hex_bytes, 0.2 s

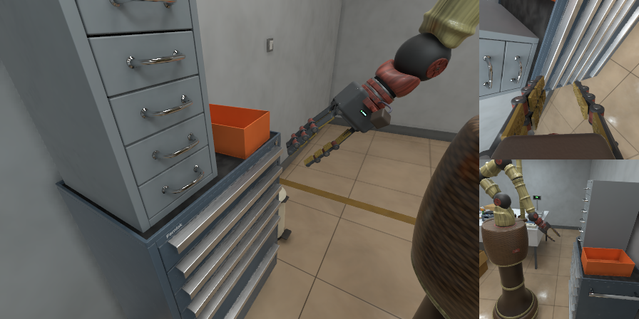R 137 267 496, -68 72 13, 73 68 2, 50. Camera 606, -3 49 87, 100 6 0

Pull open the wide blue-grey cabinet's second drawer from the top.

92A8E68F58CF8418399F1
